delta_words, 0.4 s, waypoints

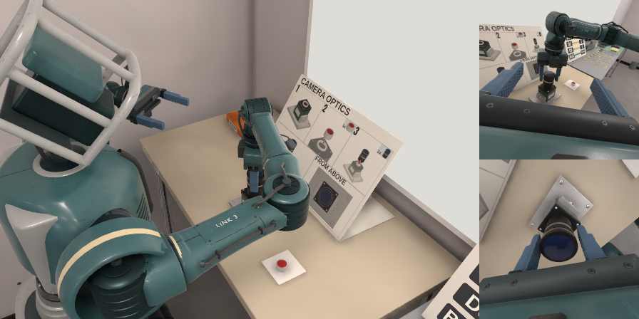R 31 733 878, 0 100 0, -18 0 -98, 57. L -183 574 960, 90 7 -42, -43 4 -90, 110. Base. Camera 854, -1 60 80, 100 2 0

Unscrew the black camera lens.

R up 1 near 1 cw 46 B500500500
